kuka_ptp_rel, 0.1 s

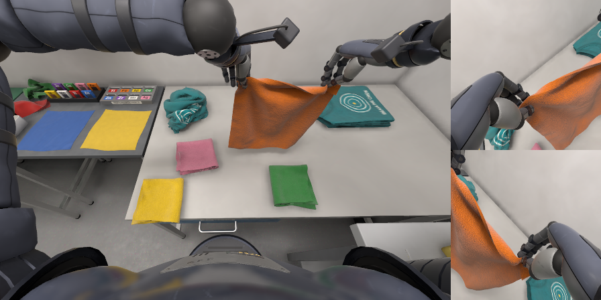R joints 87 75 -65 123 77 -67 32, 506 -272 1167, 19 6 -98, 93 31 20, 0, tips 12 48 121, 22 54 125, 5 59 127, -12 49 122, -28 50 109. L joints 113 22 -94 113 65 -72 89, 505 -48 1167, 14 -17 -98, -97 20 -17, 0, tips 18 -46 122, 21 -60 127, 3 -50 124, -12 -48 122, -28 -50 109. Torso joints 728. Base. Head 0 56. Camera 121 0 1427, 56 0 -83, 0 -100 0

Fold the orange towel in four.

; hold
